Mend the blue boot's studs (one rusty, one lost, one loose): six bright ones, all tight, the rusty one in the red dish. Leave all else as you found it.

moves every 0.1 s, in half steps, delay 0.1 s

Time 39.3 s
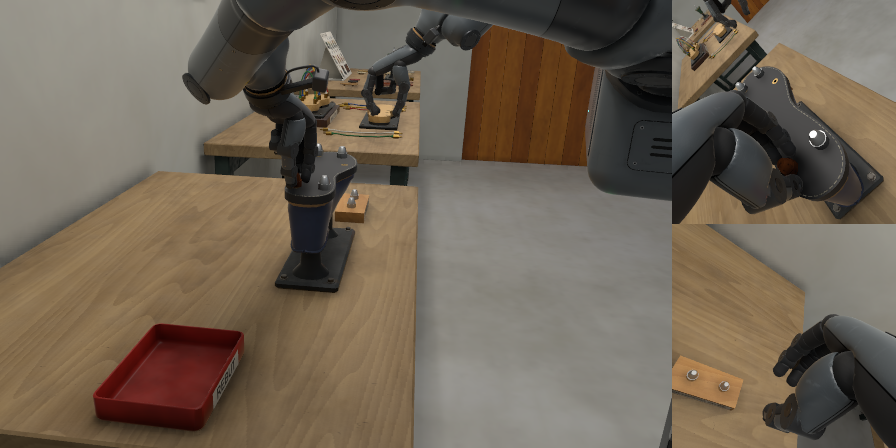C520 R525547564500600500407500536029t517524624i526569625m506569625r487540567e620450533 L485557463500600500470500405023t517472623i525433624m506433624r487458559e503485362

L498500500500538500500e491512523
L498498500500582500500r500500503
L496498501500604500500
L496498502500610500500
L498498502498610500500
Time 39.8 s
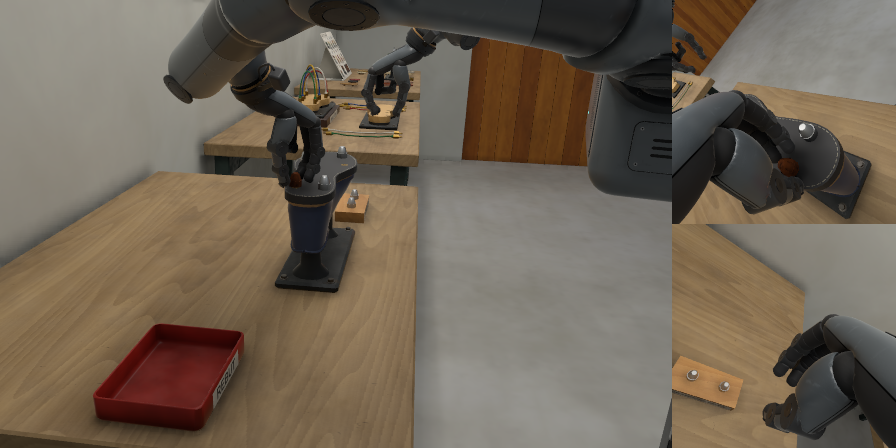C520 R525547564500600500407500536029t517524624i526569625m506569625r487540567e620450533 L484556463500600501428500431026t516474624i525432624m506432624r487460566e499490372

L498498502498610500500
L498498502498610500500
L498500502498610500500
L498500502498610502500
L500500502498612502500e523472568
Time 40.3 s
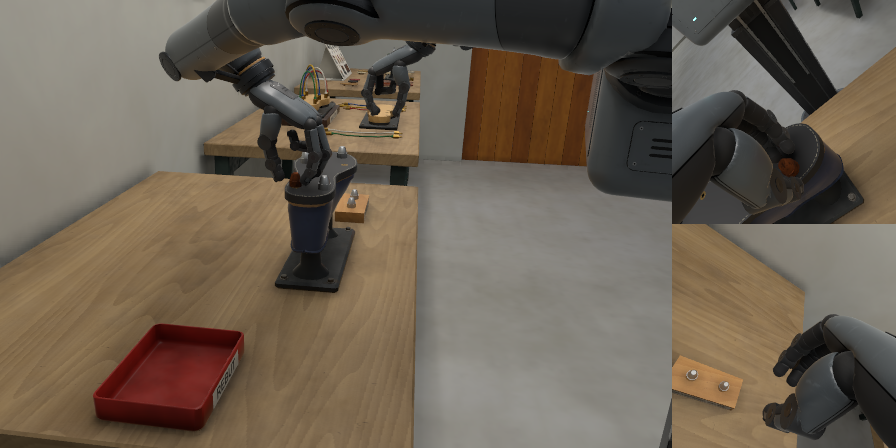C520 R525547564500600500407500536029t517524624i526569625m506569625r487540567e620450533 L483556463501600501404500528026t516474624i525432624m506432624r487460566e499494399

L500500502498612502500
L500500502498610502500e523448537
L500502502498610502500
L500502502500610502500
L502502500500610500500
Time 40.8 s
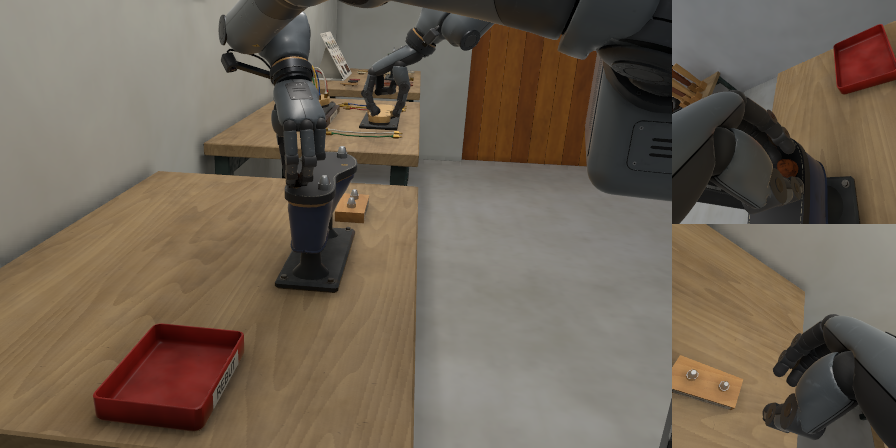C520 R525547564500600500407500536029t517524624i526569625m506569625r487540567e620450533 L483556464500600500477500597026t516474624i525432624m506432624r487460566e505483412

L502500500500610500500e509442475
L504500499500610502500
L504502499500608502500
L504500499500608500500e496470434
L504500499500608500500
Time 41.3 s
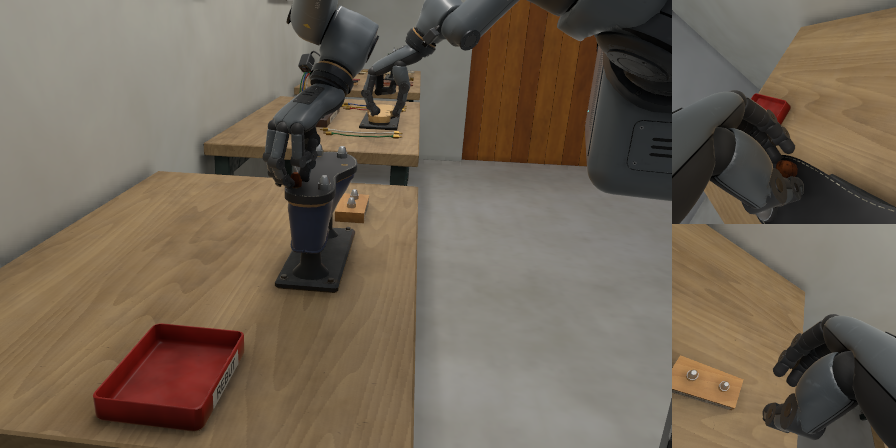C520 R525547564500600500407500536029t517524624i526569625m506569625r487540567e620450533 L484557464500600500572500569026t516474624i525432624m506432624r487460566e507469403

L504500498500608500500
L504500498500610500500
L503500496500608500500
L503502494500606500500e506504404
L501502496500594498500
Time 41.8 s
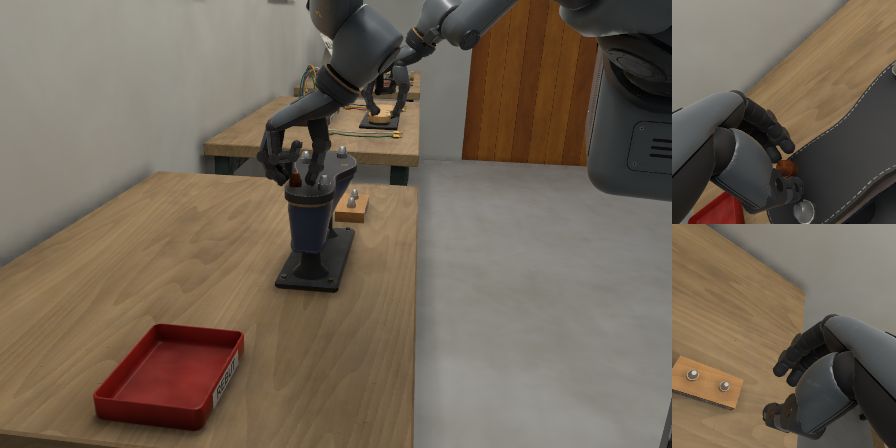C520 R525547564500600500407500536029t517524624i526569625m506569625r487540567e620450533 L485557464500600500596500472026t516474624i525432624m506432624r487460566e506465379

L500500498502578498500
L498500496502568498500
L496500497502548500500
L496504499502522500500
L498508500t500495500i500504500m500505500
